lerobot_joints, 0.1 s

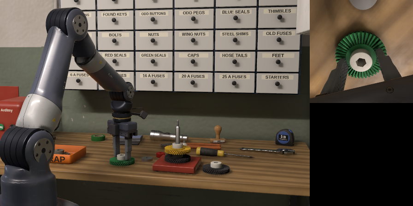R joints 6 31 93 0 56 14, 481 -43 31, -1 0 -100, -34 -94 0, 50. Torso joints 448. Camera -778 -781 406, 89 43 -13, 44 -90 0
{"j1.pos": 5.8, "j2.pos": 31.3, "j3.pos": 93.2, "j4.pos": -0.1, "j5.pos": 55.8, "j6.pos": 14.1, "grip.pos": 46, "t1.pos": 448.3}

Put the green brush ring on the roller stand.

{"j1.pos": 5.8, "j2.pos": 31.3, "j3.pos": 93.0, "j4.pos": -0.1, "j5.pos": 56.0, "j6.pos": 14.2, "grip.pos": 9, "t1.pos": 448.2}
